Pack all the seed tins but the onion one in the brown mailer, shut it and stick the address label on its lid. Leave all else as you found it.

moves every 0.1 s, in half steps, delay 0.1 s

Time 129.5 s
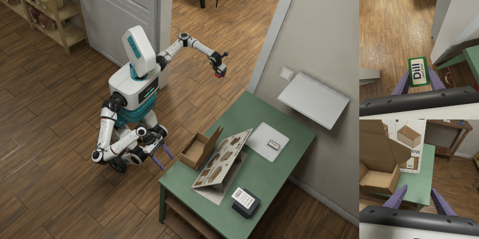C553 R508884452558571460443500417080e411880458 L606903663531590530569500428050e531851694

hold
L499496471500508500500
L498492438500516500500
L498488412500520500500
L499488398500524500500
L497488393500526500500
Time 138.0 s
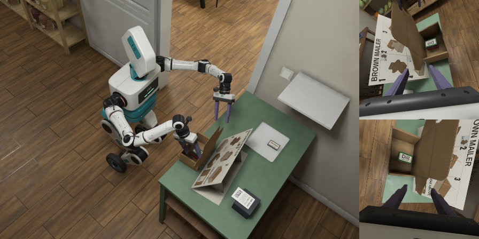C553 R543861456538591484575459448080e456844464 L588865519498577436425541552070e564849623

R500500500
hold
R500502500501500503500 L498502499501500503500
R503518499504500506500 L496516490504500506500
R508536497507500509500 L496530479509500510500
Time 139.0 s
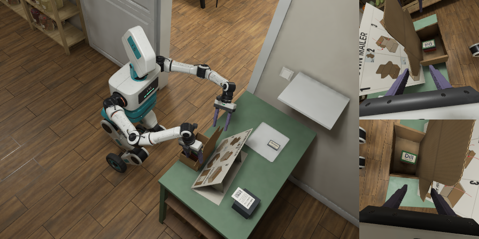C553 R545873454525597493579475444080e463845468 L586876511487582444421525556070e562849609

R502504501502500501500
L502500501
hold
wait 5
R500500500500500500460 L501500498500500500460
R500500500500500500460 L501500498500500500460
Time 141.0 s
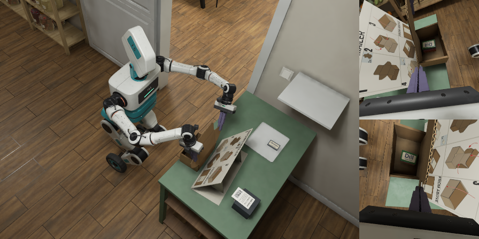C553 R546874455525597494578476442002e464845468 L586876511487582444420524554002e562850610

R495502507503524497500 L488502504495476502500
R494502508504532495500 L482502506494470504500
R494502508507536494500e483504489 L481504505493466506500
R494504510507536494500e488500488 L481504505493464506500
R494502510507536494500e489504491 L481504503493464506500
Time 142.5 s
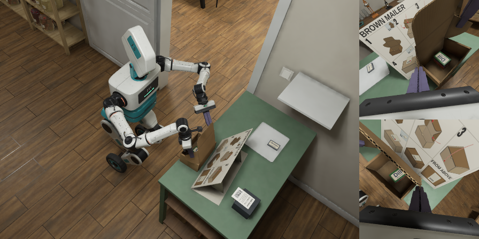C553 R542876462529595485494487401002e457848463 L573879512537571440409514460002e564855621

R501502513506536492500e493490497 L480502490490466504500
R502504512506536492500e491488496 L483504489490466504500
R502504512506536492500 L483504489488466504500
R502506512505536489500 L483508489487466501500
R501508513504536486500 L483510489486468498500
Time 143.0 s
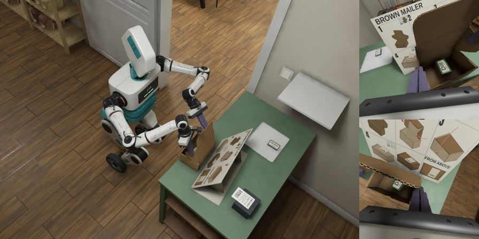C553 R542877466532593480457495410002e456848463 L567880509557565450431505428002e561856608

R497512512499530482500 L482514490483472495500
R492514514493524475500e489512491 L483518495479478487500e490508472
R488518512490516472500e464532478 L484522498478486480500e496496488
R487522510484506472500e477522488 L488526504478494476500e499494497
R487522510484502476500 L490526504481500477500
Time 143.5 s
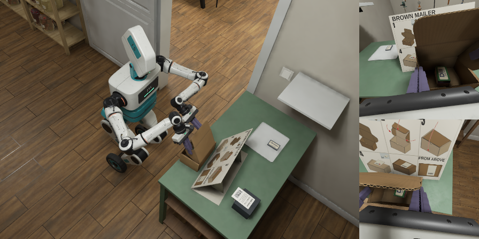C553 R540881469547581466440502420002e447854459 L563886508574545451445498416002e559857601

R490516509487500479500 L492518503486502481500e498486495
R494512504492498488500e486512498 L493512501491502490500e499478493
R499504502e496510500 Le502490496
R502502501500500500500 L498502499
hold
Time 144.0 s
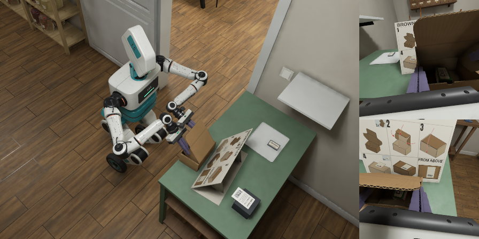C553 R538883470556573461440502420002e442858457 L562888509578534448445498416002e559855600

R502500501 L498500499500502500500
hold
hold
R502500501500500500538
hold
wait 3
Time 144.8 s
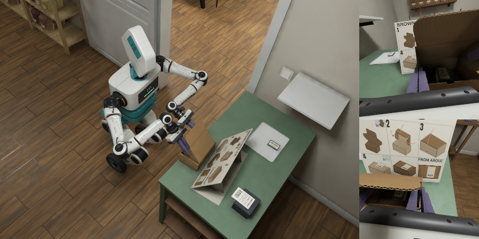C553 R539883471556573461440503420032e443858457 L562888509578534447444498417002e559855600

hold
R490488504
R474468515
R457452510
R437450489499500502500
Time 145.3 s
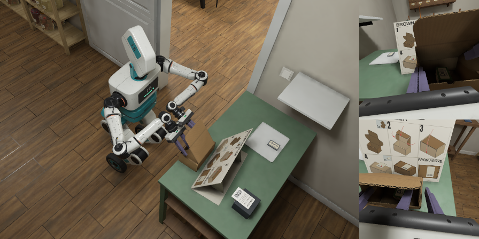C553 R535879473556573461440503420040e441856456 L562888509578534447444498417002e559855600

R440444468
R466432458502498505500
R496418462503496508500
R521410476502496510500e536442513
R539424510501498509500e552430522
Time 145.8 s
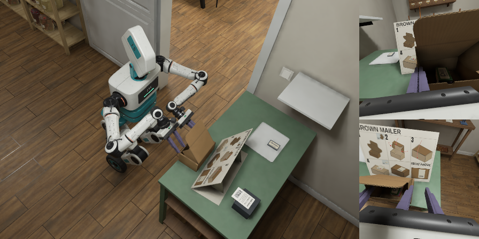C553 R527857464553576463442501419040e437845456 L562888509578534447444498417002e559855600

R552456552500500504500e558434528
R550490577e554448531
R534512586500500500500e547466528
R511532578e525480517
R491550563e507494505
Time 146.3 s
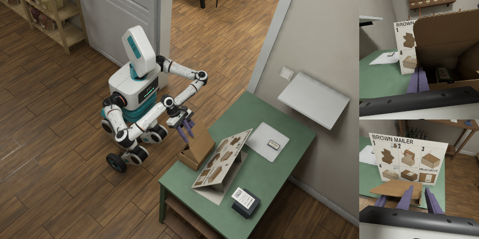C553 R537854481551578463442500419040e450833463 L562888509578534447444498417002e559855600

R482568542
R484582522
R494584504
R507572494
R504540495
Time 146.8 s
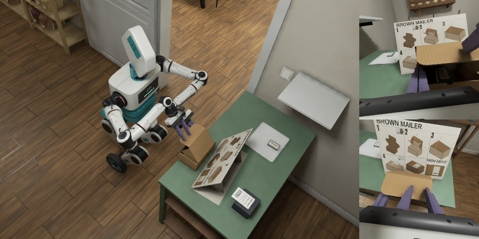C553 R535872488552577463442500419040e449840461 L562889509578533447444498417002e559855601

R492498503 L502500501
R485470509
R488464508
R491474505
hold
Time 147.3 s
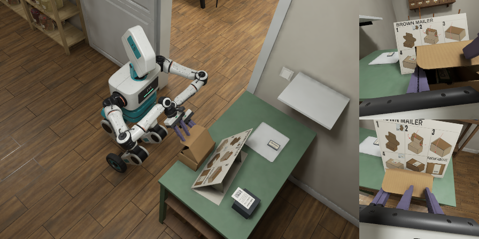C553 R533868490551578464442500418040e449837461 L562888509577534447444498417002e559855601

hold
hold
L500500500500498500511
hold
hold
hold
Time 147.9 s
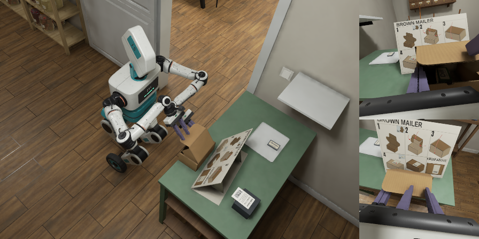C553 R532868490551578464442500418040e449837461 L562888509578534447445498417013e559855601

L489496506e500486496
L467486521e497458492
L464480539500502506500e501438509
L482484553501508518500e514436556
L510488554504512528500e523456596
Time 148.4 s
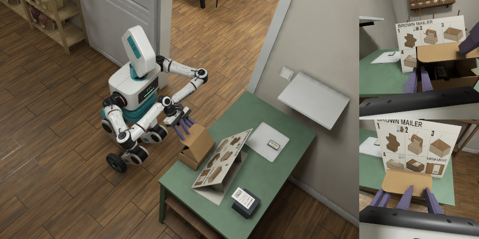C553 R532868490551578464442500418040e449837461 L557885517574538445442495418013e560844605

L531490541504514532500
L544488514503514534500
L553482481503516534500
L556478458503516534500
L559476453503516534500
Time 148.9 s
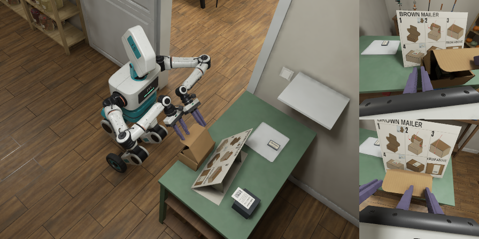C553 R532868490551578464442500418040e449837461 L567882519553558439436480426013e564841628

L557474452501516533500
L557474452501516533500
L543478449501516533500
L518484442501516533500
L489492437502516531500
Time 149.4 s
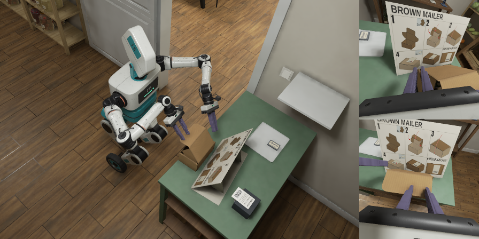C553 R532868490551578464442500418040e449837461 L581875505522572434436460435013e563841621

L467498434502516531500
L453502431501514533500
L444502427501514533500
L438504424502514531500
L437506422502514531500
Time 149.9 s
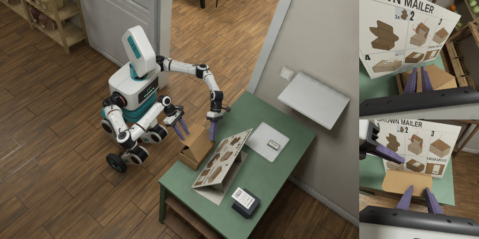C553 R532868490551578464442500418040e449837461 L569874486489575435442442443013e556844596

L443512439501512524500
L453518472501506513500
R502510501 L473516493
R504526500 L489510500499500502500
R506538496 L497504501
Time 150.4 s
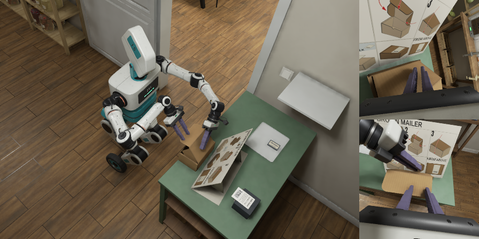C553 R533869490551578463442500418040e449839461 L557878476472573438447434446013e551846586

R509542493 L499502502
R513540490
R518538488
R522534483 L500502500
R527532481 L499504502
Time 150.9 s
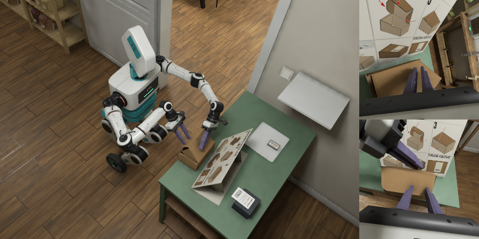C553 R537880487551578464442500418040e450844460 L556878476472573437448434446013e551847587

R520532484 L496510505
R506534496 L490516509
R495532502 L485524511
R488528508 L485524509
R488518508 L491520507
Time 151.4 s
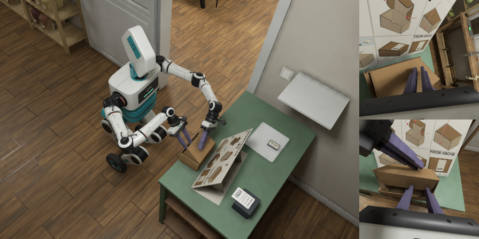C553 R537889486551578464442500418040e449849460 L554881478472572437448434447013e554849591

R494508504
hold
hold
R486490507500500500503e493488497 L494514504
R469480513e488482497 L491522505
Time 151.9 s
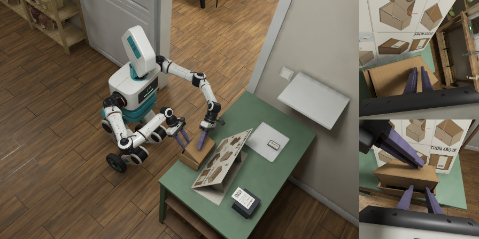C553 R536890487551578464442500418040e448848459 L554882478472572437448434447013e554850592

R459478505e475484492 L491528505
R456482490 L493532506
R457486478 L494532504
R461492469 L497530503
R466496466 L499524502
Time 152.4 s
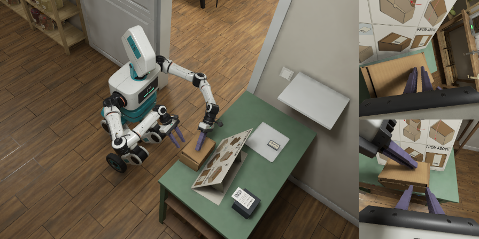C553 R524885484551578464442500418043e437846456 L552889479472573437448434447013e556854594

R473498467
R479498467510504498500 L501486503503500499500
R483498467520506493500 L504458512504504495500
R481496462526508489500 L508454532504512484500
R477496456531510489500 L515472552507518477500
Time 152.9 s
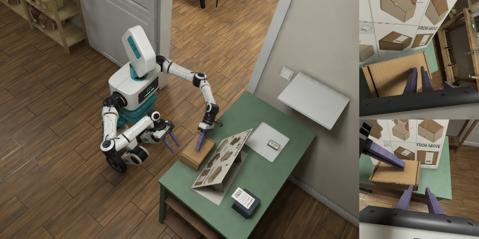C553 R518885476553579470440510421043e421850453 L552885481473575439444436447013e556850595

R477496451535510489500 L518486562509522473500
R478494450535510489500 L520492562510524472500
R477494451533510488500 L521494563512524472500
R479494452533510488500 L520494562512522472500
R477492451535510489500 L520494562512522472500
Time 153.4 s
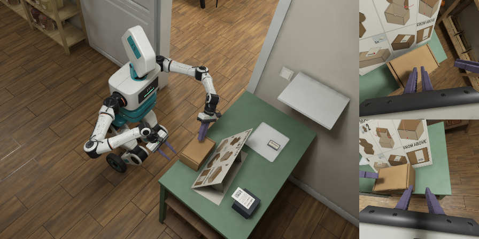C553 R512883463560579491436541435043e399853456 L558881498482585451420458456013e559843604

R477492451536510487500 L520492562512522472500e506472537
R478492450533510488500 L520494560512522472500
R478490450533510488500 L520494560512524472500
R480490450533510488500 L521494559511522474500
R478492450533510488500 L520492556508520475500
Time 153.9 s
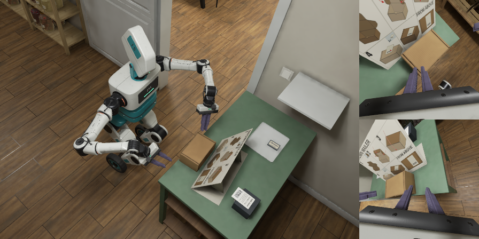C553 R505881449569571510437567459043e388854459 L563880515497592462405486473013e561837614

R478490450533510488500 L516494544508516482500
R478490450535510489500 L509496530505512487500
R478492450535510489500 L505498515
R478490450533510488500
R478490450533510488500 L500500500502500501500
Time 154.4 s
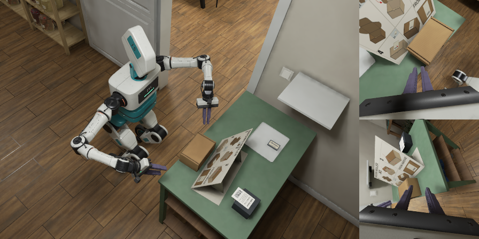C553 R499878435579557524444582490043e385855461 L566878524506594465401500483013e562835619

R478490448535510489500
R478490448535510489500
R477488447533512488500
R477488447533510488500
R477488447535510489500
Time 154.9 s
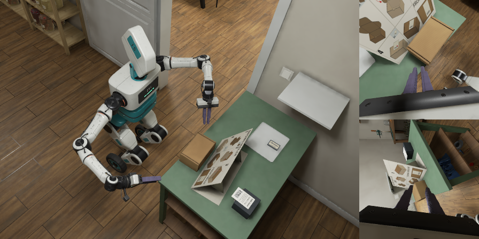C553 R493875420587537531455586523043e390857459 L566878524506594466401500483013e562835619

R480490448532510490500
R481488451531510489500e533506488
R484490461525508491500
R488494471518506494500
R495498485 L500500500
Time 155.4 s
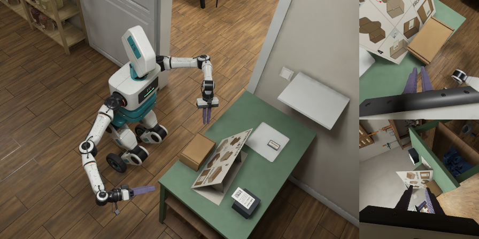C553 R487872407593518532467579551043e398859456 L566878524506594466401500483013e562835619

hold
hold
hold
hold
B504500502
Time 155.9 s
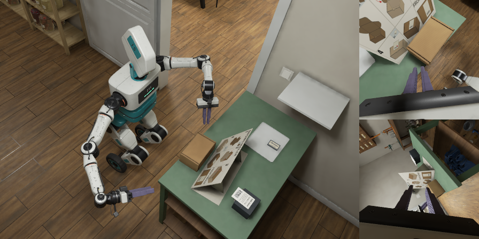C553 R487871407593518532467579552043e399859456 L566878524506594466401500483013e562835619

B512500508
B525500517
B537501526
R506504500 B548502534
L504502502 B555502539
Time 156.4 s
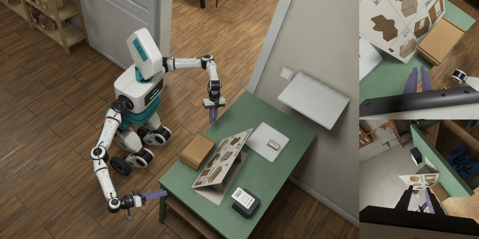C553 R514871402590518539463579549043e422859445 L584878525508594467403500476013e572835620

B560502543
B562502544
B562502543
B558502541
B551502537
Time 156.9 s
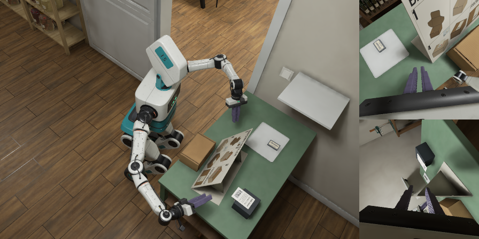C553 R573872400583518553455579542043e475859426 L621878532513594468408500460013e594835624

B542502530
B531501522
R496498498 B519500514
R494498498 L496498498
hold
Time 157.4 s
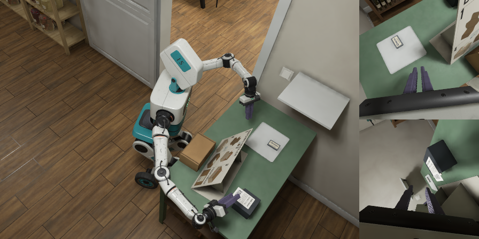C553 R598872402578518559452579539043e500859421 L637878538515594469411500454013e604835627

hold
hold
hold
hold
R499504502
R498526510
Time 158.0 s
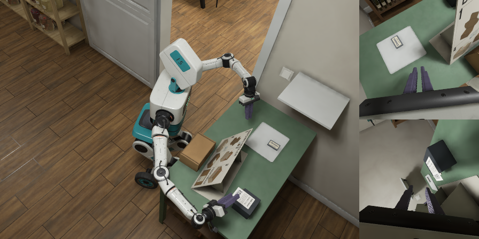C553 R598872402579518559452579539043e498860421 L637878538516594469411500454013e603835627

R496550520500502500500
R495572528
R496582535500502500500
R510572539
R525550539
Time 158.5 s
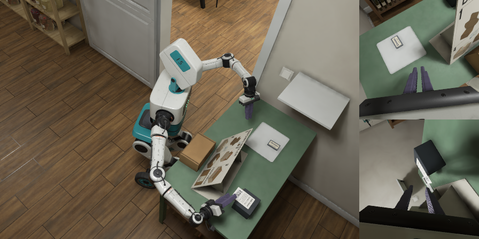C553 R598890410580518558453579540043e491863422 L637878538516594469411500454013e603835627

R534530534500500500500
R534516527
R533508525
R533506525
R531506524
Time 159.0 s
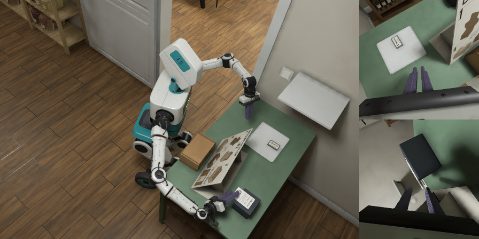C553 R606895417579518558453579540043e494865422 L637878538516594469411500454013e603835627

R528506520
R517504511
hold
hold
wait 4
R497500501
